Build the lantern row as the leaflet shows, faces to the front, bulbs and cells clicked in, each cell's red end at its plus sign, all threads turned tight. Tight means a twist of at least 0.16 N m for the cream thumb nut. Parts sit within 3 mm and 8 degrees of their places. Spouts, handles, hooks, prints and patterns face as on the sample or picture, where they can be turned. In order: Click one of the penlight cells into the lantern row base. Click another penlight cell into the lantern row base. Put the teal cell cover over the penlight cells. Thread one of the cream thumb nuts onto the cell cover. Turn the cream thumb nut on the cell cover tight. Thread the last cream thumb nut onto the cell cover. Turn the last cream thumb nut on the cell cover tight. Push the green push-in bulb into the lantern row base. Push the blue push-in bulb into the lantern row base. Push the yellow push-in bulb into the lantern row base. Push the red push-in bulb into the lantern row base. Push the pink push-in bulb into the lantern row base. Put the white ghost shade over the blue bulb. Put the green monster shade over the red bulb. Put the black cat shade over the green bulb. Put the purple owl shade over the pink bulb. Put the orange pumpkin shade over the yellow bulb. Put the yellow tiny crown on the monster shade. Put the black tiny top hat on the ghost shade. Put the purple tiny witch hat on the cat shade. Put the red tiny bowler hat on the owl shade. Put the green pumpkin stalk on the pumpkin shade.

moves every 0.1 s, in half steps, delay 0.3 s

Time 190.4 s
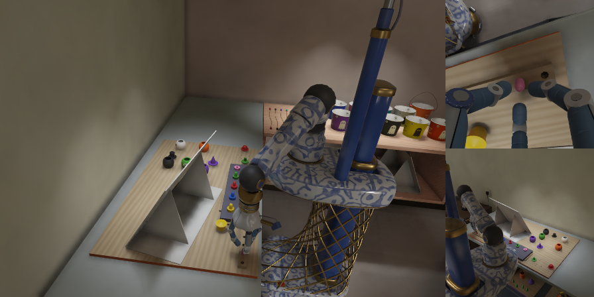C528 R525678431499600500419500442023t500480646i517510646m483510646e577571476

R502502501
hold
Rt500502500i499499500m502499500
Rt500504500i497498500m504498500
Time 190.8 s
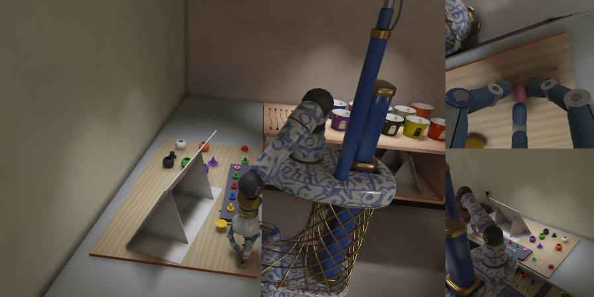C528 R525683432499600500418499442023t500480646i517510646m483510646e576573475

Rt500504500
Rt500504500i497498500m504498500
Rt500504500i497498500m504498500
Rt500504500i497498500m504498500
Rt500504500i496498500m504498500
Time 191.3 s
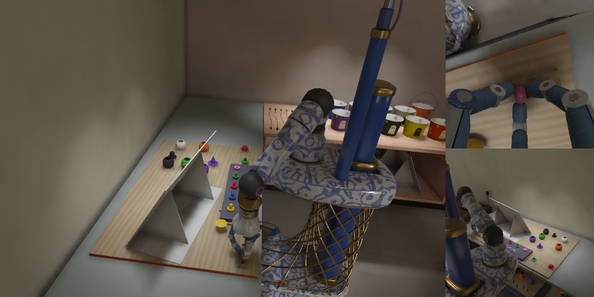C528 R525683431499600500419499442017t500484646i515509646m486508646e576573475

Rt500502499i497498498m503498498
Rt500507496i491495495m509494494
Rt500511493i486491490m515491490
Rt500512493i485491490m516491490
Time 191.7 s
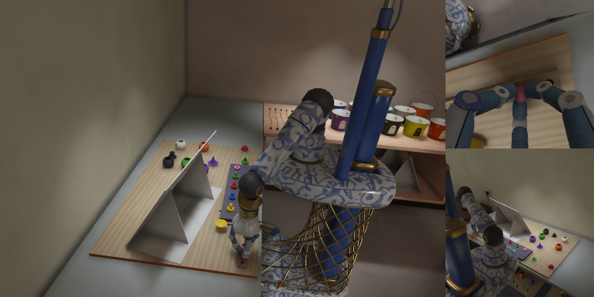C528 R525683431499600500419499442011t500487647i512508647m488507647e576573475

Rt500511494i486491491m515492491
hold
hold
R500482500
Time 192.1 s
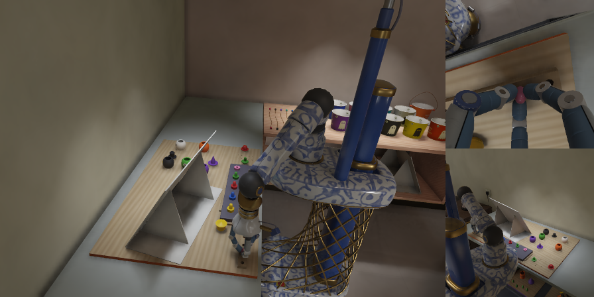C528 R525683431499600500419499442008t500488646i511507645m490506646e576573475

R499460502
R501438511
R500424523e520452526
R499434554
R501454584
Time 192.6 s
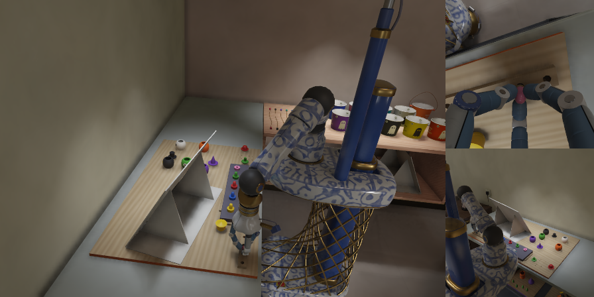C528 R525677432499600500419499442008t500488646i511507645m490506646e577568478

R503478601
R502492604
R501498606
R501500608e500464544
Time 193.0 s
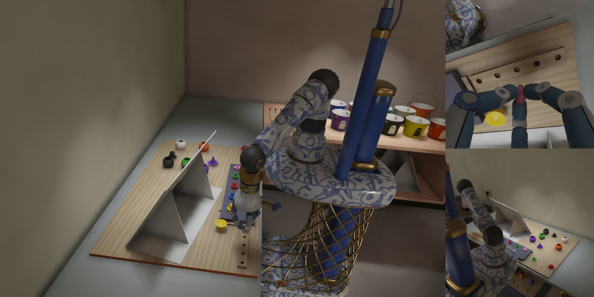C528 R525666442499600499418499442008t500488646i511507645m490506646e580559485

R503500609
R503500607
R501500606
R501500606
